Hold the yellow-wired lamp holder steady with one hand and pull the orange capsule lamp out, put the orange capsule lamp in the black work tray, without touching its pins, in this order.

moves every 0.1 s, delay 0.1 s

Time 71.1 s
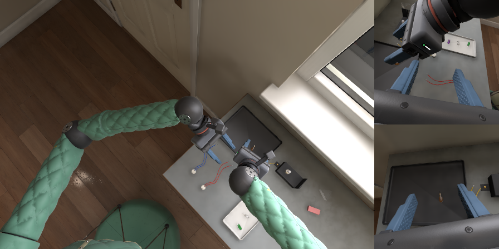C578 R559733279540574554580500440070e600647149 L529718270558558443430500428059e385743292

done
